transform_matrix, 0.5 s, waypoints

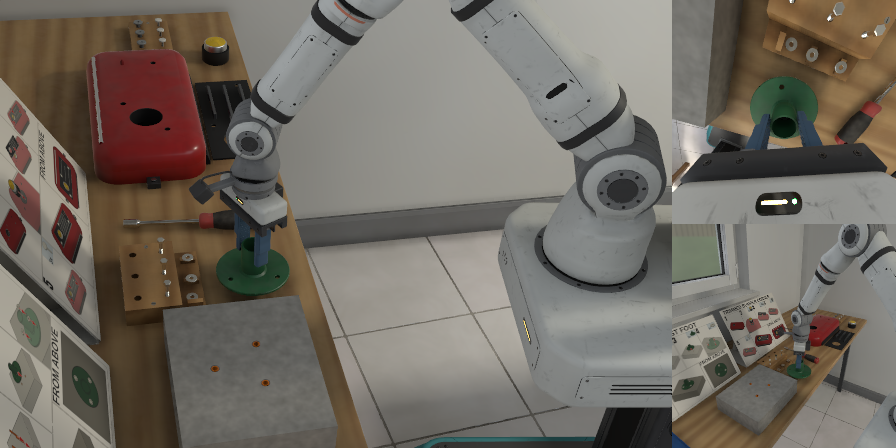R 554 -98 72, 0 0 -100, 57 -82 0, 38. Base. Camera 573 1061 1065, -10 -77 -63, -100 6 7
matrix: 0.820 0.573 -0.003 0.554 0.573 -0.820 0.000 -0.098 -0.002 -0.002 -1.000 0.072; gripper: 0.038
base: 0.000 0.000 0.000

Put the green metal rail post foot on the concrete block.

matrix: 0.886 0.464 -0.002 0.559 0.464 -0.886 0.000 -0.028 -0.002 -0.001 -1.000 0.142; gripper: 0.028
base: 0.001 0.000 0.000
